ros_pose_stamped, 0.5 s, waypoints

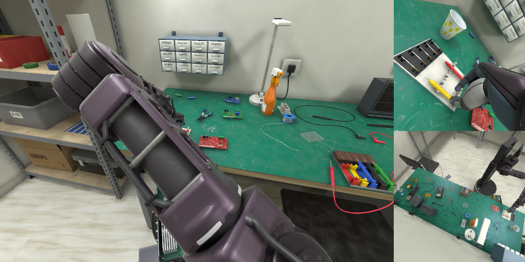R 486 -450 48, -11 -6 -99, 41 -91 1, 5, tips 12 27 104, 13 52 106, 6 36 62, -9 34 55, -18 32 50. Base. Head -54 36. Camera 85 -55 443, 49 -66 -57, -81 -59 0
pose: {position: {x: 0.4856, y: -0.4499, z: 0.0484}, orientation: {x: 0.976, y: 0.207, z: -0.060, w: 0.017}}
gripper: {position: 0.0046}
thumb: {thumb_x: 0.0125, thumb_y: 0.0267, thumb_z: 0.1045}
index: {index_x: 0.0134, index_y: 0.0519, index_z: 0.1056}
middle: {middle_x: 0.0057, middle_y: 0.0359, middle_z: 0.0617}
ring: {ring_x: -0.0085, ring_y: 0.0340, ring_z: 0.0553}
little: {little_x: -0.0176, little_y: 0.0325, little_z: 0.0497}
base: {forward: 0.0000, left: 0.0000, turn_left: 0.000}
head: {pan: -0.937, tilt: 0.624}

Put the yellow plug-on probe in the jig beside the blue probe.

pose: {position: {x: 0.4860, y: -0.4505, z: 0.0239}, orientation: {x: 0.977, y: 0.207, z: -0.057, w: 0.012}}
gripper: {position: 0.0058}
thumb: {thumb_x: 0.0125, thumb_y: 0.0266, thumb_z: 0.1045}
index: {index_x: 0.0133, index_y: 0.0519, index_z: 0.1057}
middle: {middle_x: 0.0057, middle_y: 0.0360, middle_z: 0.0618}
ring: {ring_x: -0.0086, ring_y: 0.0341, ring_z: 0.0553}
little: {little_x: -0.0175, little_y: 0.0326, little_z: 0.0495}
base: {forward: -0.0001, left: 0.0000, turn_left: 0.000}
